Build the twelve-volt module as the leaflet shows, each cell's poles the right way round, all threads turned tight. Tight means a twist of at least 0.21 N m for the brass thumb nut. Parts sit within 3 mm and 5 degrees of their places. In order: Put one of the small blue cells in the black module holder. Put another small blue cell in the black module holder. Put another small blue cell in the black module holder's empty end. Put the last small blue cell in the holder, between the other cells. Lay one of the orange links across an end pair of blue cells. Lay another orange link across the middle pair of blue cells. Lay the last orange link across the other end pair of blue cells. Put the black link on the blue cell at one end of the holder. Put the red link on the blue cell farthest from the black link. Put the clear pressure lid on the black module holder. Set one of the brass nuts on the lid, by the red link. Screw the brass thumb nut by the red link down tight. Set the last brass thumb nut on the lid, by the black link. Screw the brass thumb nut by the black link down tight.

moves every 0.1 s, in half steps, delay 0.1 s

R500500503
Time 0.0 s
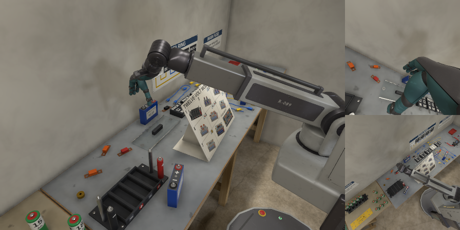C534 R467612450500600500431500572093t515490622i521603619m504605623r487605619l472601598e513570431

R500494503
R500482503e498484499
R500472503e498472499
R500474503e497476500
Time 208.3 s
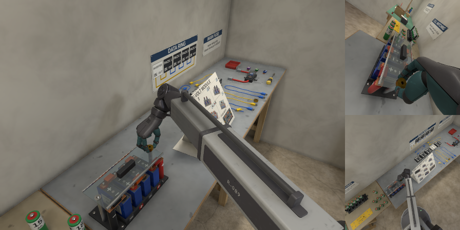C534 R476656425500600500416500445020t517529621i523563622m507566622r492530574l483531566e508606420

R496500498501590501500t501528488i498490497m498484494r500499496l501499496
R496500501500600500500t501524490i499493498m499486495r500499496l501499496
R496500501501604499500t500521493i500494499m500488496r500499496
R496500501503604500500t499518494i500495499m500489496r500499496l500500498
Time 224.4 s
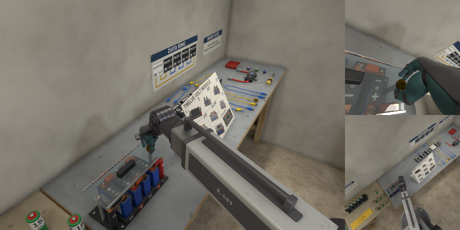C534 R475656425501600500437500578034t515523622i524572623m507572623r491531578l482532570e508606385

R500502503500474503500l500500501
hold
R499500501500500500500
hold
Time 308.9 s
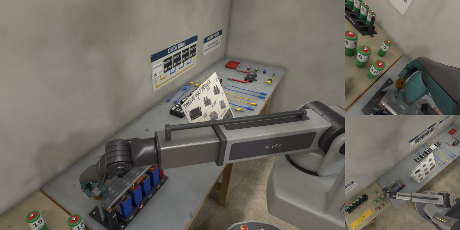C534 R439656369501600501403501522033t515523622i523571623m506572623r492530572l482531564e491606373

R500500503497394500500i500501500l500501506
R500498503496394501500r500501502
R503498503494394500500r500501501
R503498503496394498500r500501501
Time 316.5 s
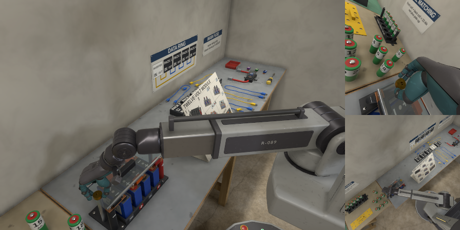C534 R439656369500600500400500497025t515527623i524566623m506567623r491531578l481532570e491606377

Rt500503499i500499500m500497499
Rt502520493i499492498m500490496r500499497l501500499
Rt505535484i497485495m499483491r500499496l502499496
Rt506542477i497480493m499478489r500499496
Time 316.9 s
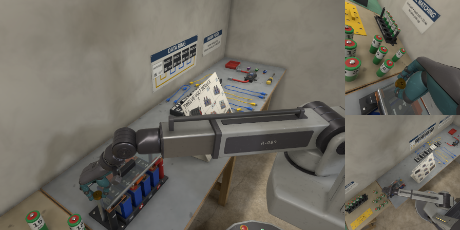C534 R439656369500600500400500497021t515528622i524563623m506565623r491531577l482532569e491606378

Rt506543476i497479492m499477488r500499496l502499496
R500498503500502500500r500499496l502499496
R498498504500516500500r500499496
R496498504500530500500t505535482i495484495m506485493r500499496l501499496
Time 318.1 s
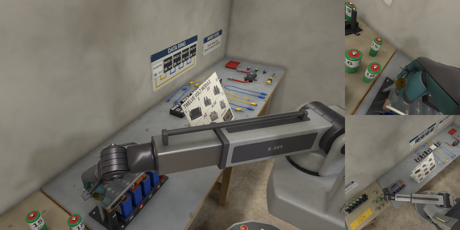C534 R439656369500600500427500568019t514529622i525562622m505564623r492528566l483531557e485606360

R497498506500552500500t504527488i496488496
R498498504500552500500
R498498504500552500500
R498498507500552500500t504531486i497484495m500484493r500501498
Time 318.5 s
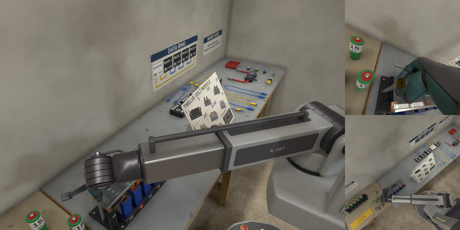C534 R439656369500600500459500591019t514529622i524563622m505564623r492528565l483531557e477606353

R498498507501552499500t505535483i496482494m500482492
R500498506501552499500t506536482i496482494
R500498506500552500500t507535483
R501498507500552500500t507533484i496484495m500483492
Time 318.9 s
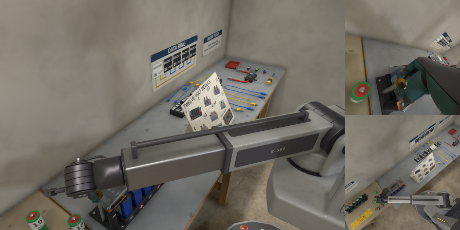C534 R438656369500600500496500600019t512529622i525562622m505564623r492529564l483531556e467606350

R501498507500554500500
R503498506499554499500t509531486i496486496m500484493
R503498506499552499500t510530487m501484493
R505498506500550500500t511529488i497487496
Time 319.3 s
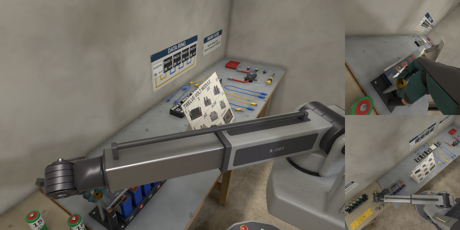C534 R438656369500600500534500594019t509529622i524562623m506565623r492529564l483531556e456606350

R504498504500532500500t512528488m500486494
Rt513527489i498487496m498488495
Rt513526489i497488496
Rt514525490
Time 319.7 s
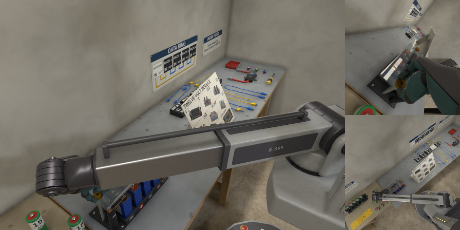C534 R439656369500600500546500589020t509529622i524562622m506564623r492529564l483531556e453606351

Rt511519494i498491498m500491497
R500496506500500500500t504507498i500497499m500497499r500500499
R500496506500496500500t499500500i501500500m500501500r500499500l499500500
R498496504500490500500t500500499i500501500r499500500l499500500
R500496503500478500500t501500500m500502500r500501500l501500500
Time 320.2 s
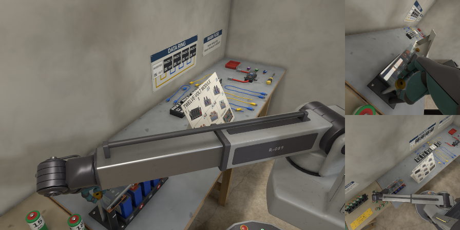C534 R439656370500600500543500590023t508526622i524563623m506565623r492528564l482531556e454606351

R499496501500456500500i500502500r500501500l501500500
R499498501500436500500t501499500i500503500m500503500
R500500503500422500500t502494499i500507500m500506500r500500503l500500502
R500500503500418500500t505494500i500508500m500507500r500499506l500500508
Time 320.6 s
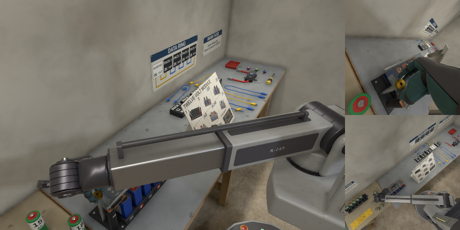C534 R438656370500600500491500600031t510523622i524568623m506570623r492529566l483531557e466605350

R500500500500426500500t505497500i500506500m500504500r499501510l500499508
R500502500500440500500t504501500i500502500m500501500l500501507
R500502503499464501500l500501503
R500500503t501502500r500501503l500501502
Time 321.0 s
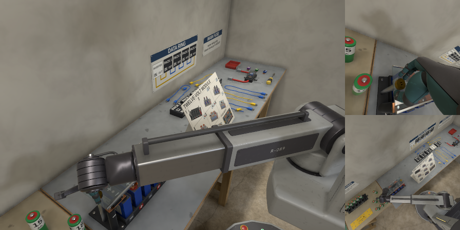C534 R438656369500600500456500590035t515522622i524572623m506572623r491530575l482531565e477606354

Rr500501503l500501502
Rl500501505
R500500503t500501500m500498500l500501505
Rt500504500i500496500m500495500
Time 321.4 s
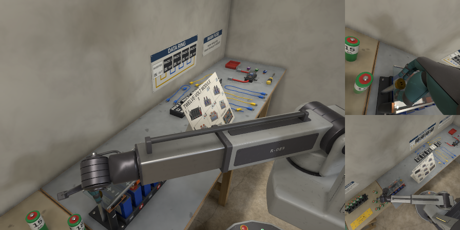C534 R438656369500600500456500590034t515523622i524572623m506572623r491531578l482532569e478606354

Rt500508500i500493500m500491500
R499500501t500510500i500490500m500495500
Rt500499500i500495500m500495500
Ri499496500m500499500
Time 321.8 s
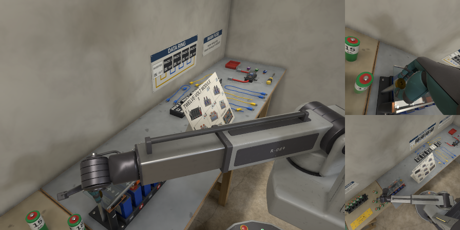C534 R438656369500600500456500590024t514526623i524564623m506566623r491531578l482532570e478606354

Rt501510497i499496499m500494498
Rt503529490i498488497m499487495r500499496l501500498
R500500503t505540481i497481493m499480490l501499496
Rt505539481i497480493m499480490r500499496
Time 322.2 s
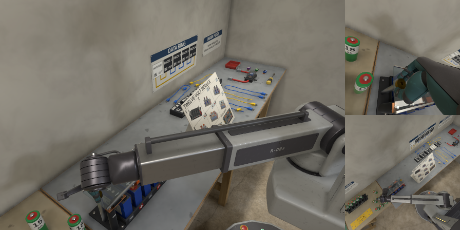C534 R438656369500600500456500590020t515528622i524562623m506564623r492531576l483532568e478606354

Rt505541478i496478492m499478489r500499496l501499496
Rt505542477m499478489r500499496l501499496
R500500503500502500500t504541477r500499496
R501500504500516500500t503538479i499479492m499479489r500499496l501500496
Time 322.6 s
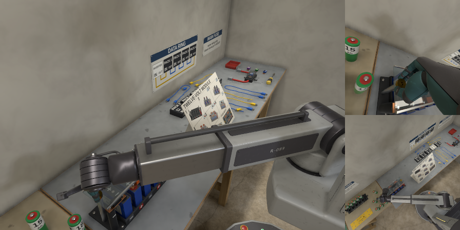C534 R438656369500600500457500590018t517530621i521562622m502563622r492529572l483531563e477606354

R503498506500530500500t501534483i500481494m503481491r500499496l501500496
R504498507500542500500t500531485i499483494m505483492r500499496
R503498506500550500500t499530486i497487495m505484492r500499496l500500497
R501500504501554499500t499528488i497489497m500486494r500500496
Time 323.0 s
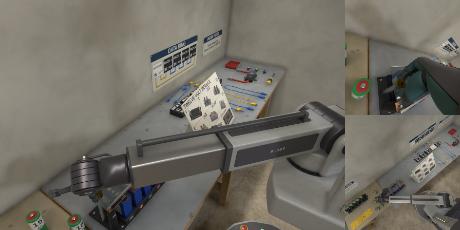C534 R438656369499600500485500599018t515529622i525560622m507564623r492528568l484531559e470606351

R501500504500554497500t501526489i497491497m498487494
R503498506499554499500t504525490i497492498m498485494r500500497
R505500506500554500500t507524491i498493498r500500497
R507500505500554500500t510525491i498494498m499483493
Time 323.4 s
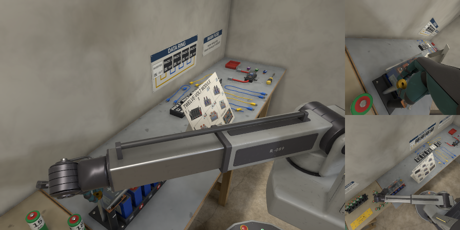C534 R438656370499600500524500597018t507529621i524558622m506566623r492528565l483531557e459606350

R506498503499550499500t512526490
R506498503500532497500t514526490i497493498m500483493r500501498
Rt516527489
Rt517529488i497492497m499482492
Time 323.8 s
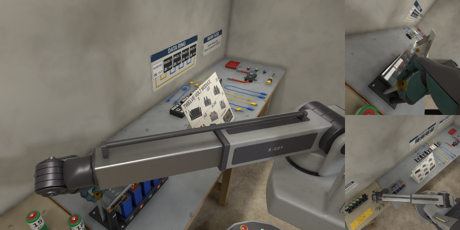C534 R438656370500600500546500589018t505529621i524559622m507566623r492529564l483531557e453606351

hold
Rt514522493i498494498m499486495
Rt505508499i499498500m500495499r500500499
Rt500499500i500500501m500501500r500499500
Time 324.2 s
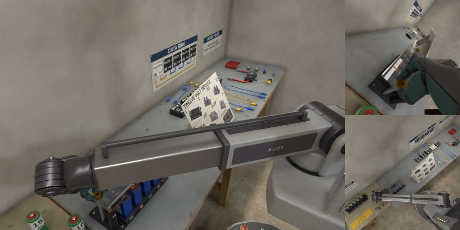C534 R438656370500600500546500589019t506529621i525559622m507566623r492529564l483531557e453606351

Ri500501500r500499500
Ri500501500m500501500r499500500
Rt500500499i500501500m500502500r500501500
Rt500498499i500505500m500504500
Rt503494500i500508500m500506500r500500503l500500502
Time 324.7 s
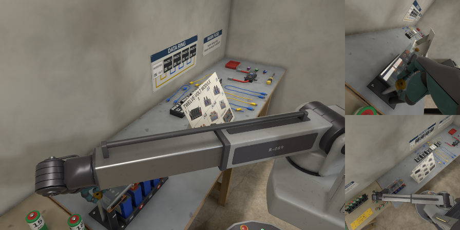C534 R439656370500600500547499588024t505526621i525562623m507568623r492529565l483531557e453606351

Rt507493501i499512500m500507500r499501507l500500505
Rt508496501i499508500m499504500r499501506l499501510
Rt506499501l499501507
Ri499501500r500501503
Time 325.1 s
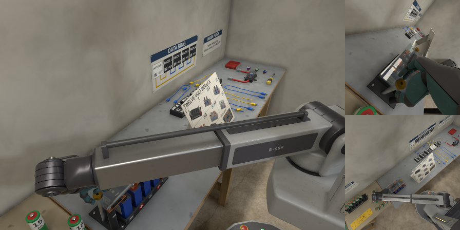C534 R439656370500600500547499588038t513520622i524573623m506574623r492530572l482531565e453606351

Rt502501500r500501503l500501502
Rl500501502
Rr499501503l500501502
Rr499501503l500501504
hold
R500498503t500498500i500502500m500502499
R500484503499490501500t500495500i500506500m500505499
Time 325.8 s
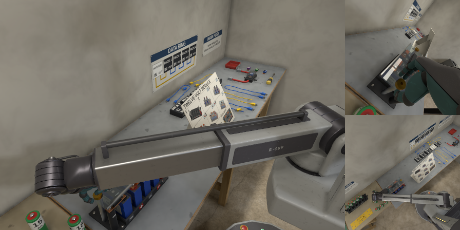C534 R439656370500600500547499588038t515521622i524573623m506574623r491532578l481532570e453606351

R501468501499476501500t500491500i500509500m500508499
R504450496500464500500t500490500i500510500m500509500
R510438488500456500500
R524436473500462500500
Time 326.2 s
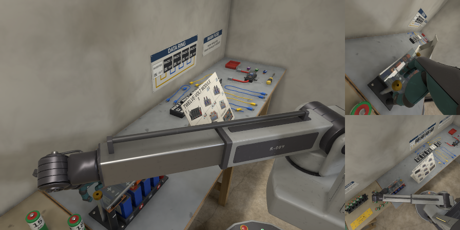C534 R439648369500600500527500596056t515512622i524583623m506583623r491532578l481532570e461597348

R537438458500472500500i500501500
R543440450500478500500
R545446451500482500500
R534458461500488500500
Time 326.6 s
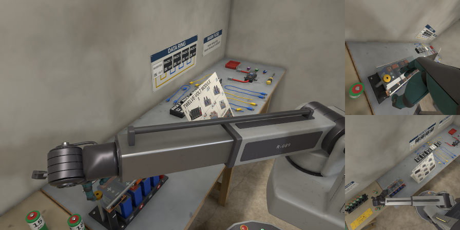C534 R448634359500600500506500600060t515510622i524585623m506585623r491532578l481532570e474586339

R524470473500492500500
R512484486499496499500
hold
hold
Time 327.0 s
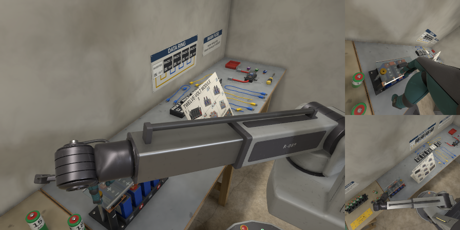C534 R452629353500600500500500600060t515510622i524585623m506585623r491532578l481532570e478582336

R498500504500500500500
hold
hold
hold
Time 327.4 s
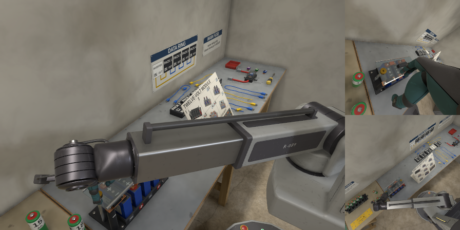C534 R452629353500600500500500600060t515510622i524585623m506585623r491532578l481532570e478582336

hold
hold
hold
hold
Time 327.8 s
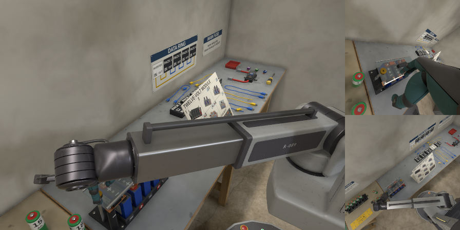C534 R452629353500600500500500600060t515510622i524585623m506585623r491532578l481532570e478582336

done
